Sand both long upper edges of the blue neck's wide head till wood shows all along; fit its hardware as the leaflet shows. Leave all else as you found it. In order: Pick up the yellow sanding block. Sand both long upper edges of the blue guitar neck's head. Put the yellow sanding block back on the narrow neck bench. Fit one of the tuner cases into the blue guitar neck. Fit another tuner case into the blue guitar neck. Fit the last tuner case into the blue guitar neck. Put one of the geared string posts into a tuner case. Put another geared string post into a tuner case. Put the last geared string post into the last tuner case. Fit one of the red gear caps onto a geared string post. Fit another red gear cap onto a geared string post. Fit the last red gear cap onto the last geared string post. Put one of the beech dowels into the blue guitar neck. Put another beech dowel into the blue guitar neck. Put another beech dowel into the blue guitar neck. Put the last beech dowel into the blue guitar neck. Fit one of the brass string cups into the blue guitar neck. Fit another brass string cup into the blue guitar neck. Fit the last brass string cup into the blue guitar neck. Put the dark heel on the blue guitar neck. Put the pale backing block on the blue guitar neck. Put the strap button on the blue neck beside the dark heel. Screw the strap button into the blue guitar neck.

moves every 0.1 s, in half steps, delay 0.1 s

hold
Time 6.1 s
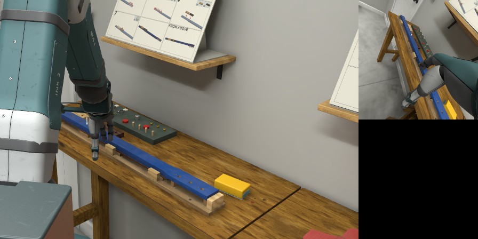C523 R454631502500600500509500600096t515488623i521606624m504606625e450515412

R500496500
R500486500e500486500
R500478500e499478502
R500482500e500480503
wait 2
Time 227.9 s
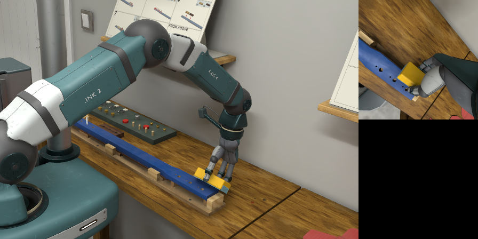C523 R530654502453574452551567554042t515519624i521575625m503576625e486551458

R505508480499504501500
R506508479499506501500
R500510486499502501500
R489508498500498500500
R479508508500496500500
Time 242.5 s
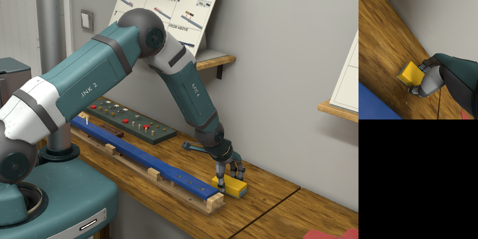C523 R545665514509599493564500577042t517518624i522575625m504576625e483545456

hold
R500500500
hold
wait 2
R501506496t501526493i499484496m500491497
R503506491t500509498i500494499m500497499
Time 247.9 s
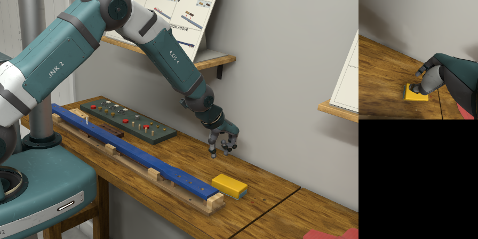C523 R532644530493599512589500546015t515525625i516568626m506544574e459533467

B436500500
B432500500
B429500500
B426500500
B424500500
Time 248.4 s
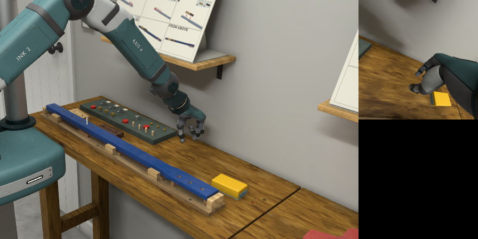C523 R510644552493599512589500546015t515525625i516568626m506544574e435533492

B423500500
B422500500
B423500500
B424500500
B426500500
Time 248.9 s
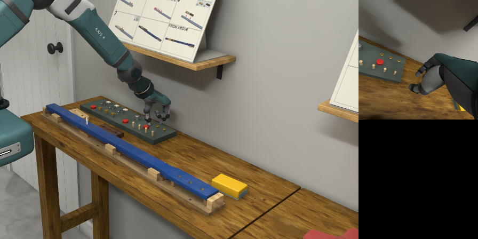C523 R482644580494599512589500546015t515525625i516568626m506544574e407533520

B428500500
B431500499
B435500499
B440500500
B444500500
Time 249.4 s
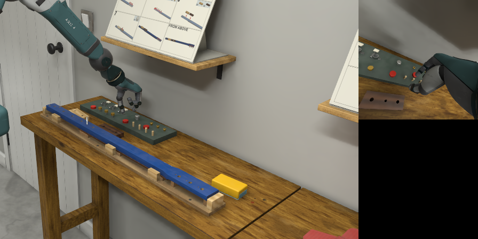C523 R458644605494599512589500546015t515525625i516568626m506544574e383533545

B450500500
B455500500
B462500500
B469500500
B476500500
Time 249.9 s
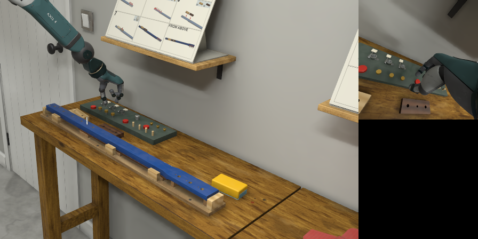C523 R441644622494599512589500546015t515525625i516568626m506544574e368533560

B483500500
B490500500
hold
hold
hold
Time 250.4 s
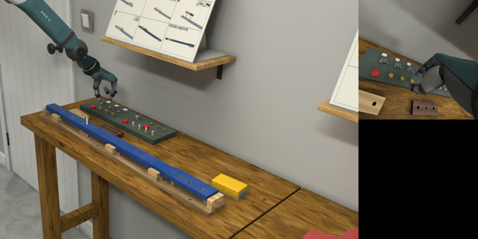C523 R437644626494599512589500546015t515525625i516568626m506544574e365533564

hold
hold
hold
hold
R511506505
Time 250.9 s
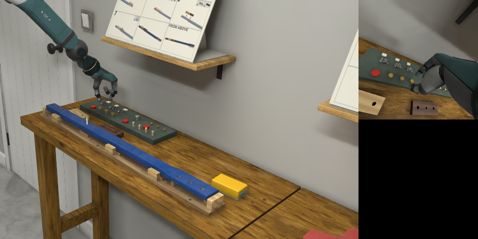C523 R437644626493599512589500546015t515525625i516568626m506544574e365533564

R524514512
R542526520500502500500
R553534528
R559536531
R553534528501502499500
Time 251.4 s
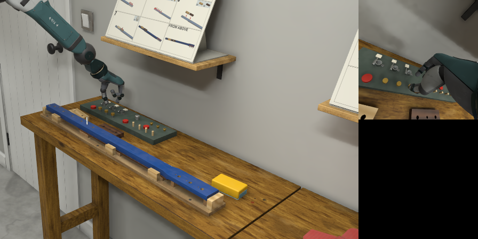C523 R446649631493599512589501545015t515525625i516568626m506544574e372544568

R535528521
R515520516501500499500
R502510510
hold
hold
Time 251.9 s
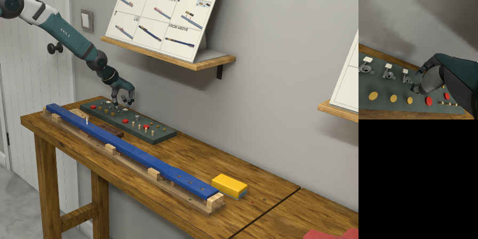C523 R452655636494599512590500544015t515525625i516568626m506544574e375551570

hold
R496502510500498500500
R492506520500496500500
R492516517
R495522509
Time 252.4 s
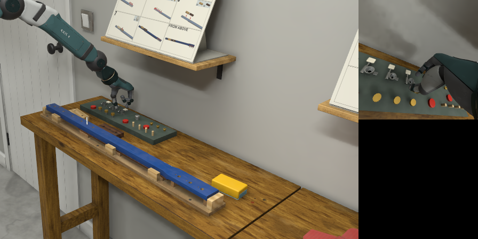C523 R451657639493599512589500546015t515525625i516568626m506544574e375552572

R499524501
R499520501
R500512500
hold
hold
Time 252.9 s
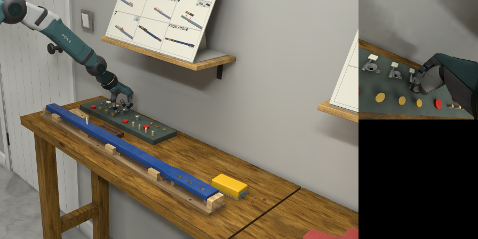C523 R451661639494599512589500546015t515525625i516568626m506544574e376555573

Rt500505500i500494500
hold
Rt500505500i500494500
Rt500505500i500494500
Rt500505500i500494500
Rt500503499i500496499
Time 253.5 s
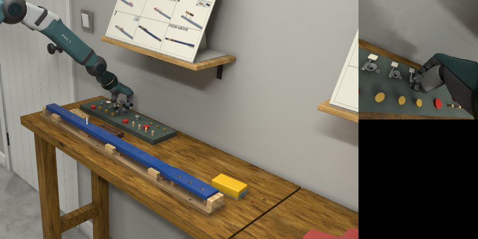C523 R451661639494599512589500546006t515531625i515561626m506544574e376555573

Rt501509497i502490496m500500498
Rt502516494i503484493m500500497
Rt502519494i503482493m500500497
Rt502519494m500500497
Rm500500497
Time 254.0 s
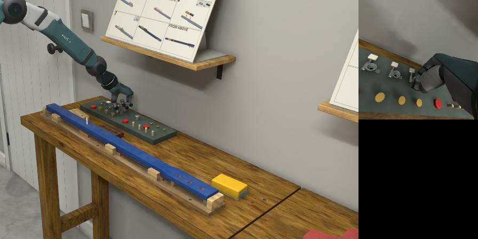C523 R451661639494599512589500546004t515532624i516559625m506544571e376555573

Rm500500497
Rm500500497
R500496500
R500484500m500500497
R500468500
